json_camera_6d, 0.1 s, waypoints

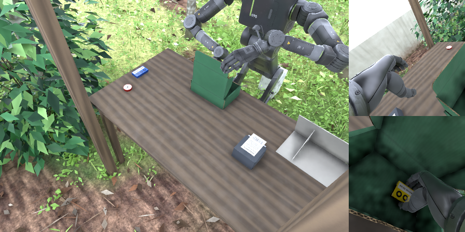R 217 -183 1545, 1 63 78, -69 57 -45, 49, tips 15 12 125, 21 76 125, 4 76 125, -13 76 122, -28 90 109. L 262 -226 1148, -36 59 72, 88 -5 48, 72, tips 15 -3 124, 21 -90 125, 4 -90 125, -12 -91 122, -27 -93 108. Base. Camera 1898, -1 -64 -77
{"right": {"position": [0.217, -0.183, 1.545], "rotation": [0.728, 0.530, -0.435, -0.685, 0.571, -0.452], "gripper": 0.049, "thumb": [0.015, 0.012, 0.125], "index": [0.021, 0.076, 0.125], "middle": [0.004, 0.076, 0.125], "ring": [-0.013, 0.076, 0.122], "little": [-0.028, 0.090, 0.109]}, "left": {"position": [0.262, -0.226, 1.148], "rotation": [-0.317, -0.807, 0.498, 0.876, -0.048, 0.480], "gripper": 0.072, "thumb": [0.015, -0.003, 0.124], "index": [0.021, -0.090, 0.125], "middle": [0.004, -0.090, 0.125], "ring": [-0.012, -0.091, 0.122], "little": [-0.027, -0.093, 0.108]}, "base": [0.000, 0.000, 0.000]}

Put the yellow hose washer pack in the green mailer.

{"right": {"position": [0.216, -0.183, 1.545], "rotation": [0.724, 0.532, -0.439, -0.690, 0.566, -0.452], "gripper": 0.034, "thumb": [0.015, 0.020, 0.124], "index": [0.021, 0.072, 0.125], "middle": [0.004, 0.074, 0.125], "ring": [-0.012, 0.074, 0.122], "little": [-0.028, 0.090, 0.109]}, "left": {"position": [0.262, -0.226, 1.148], "rotation": [-0.318, -0.808, 0.496, 0.876, -0.051, 0.480], "gripper": 0.072, "thumb": [0.015, -0.003, 0.124], "index": [0.021, -0.090, 0.125], "middle": [0.004, -0.090, 0.125], "ring": [-0.012, -0.091, 0.122], "little": [-0.027, -0.092, 0.108]}, "base": [-0.001, 0.001, 0.000]}
